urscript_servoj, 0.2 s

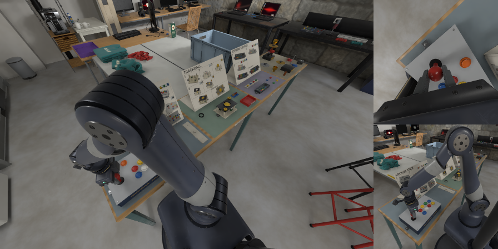R joints -45 32 99 0 50 148, 342 282 103, -1 -1 -100, 98 -22 -1, 33. Torso joints 510. Camera 7 115 711, 55 -33 -76, -51 -86 0
servoj([-0.7860, 0.5587, 1.7289, -0.0018, 0.8672, 2.5765])
rq_move(179)
set_torso([0.510])

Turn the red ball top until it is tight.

servoj([-0.7866, 0.5598, 1.7289, -0.0022, 0.8670, 2.5861])
rq_move(155)
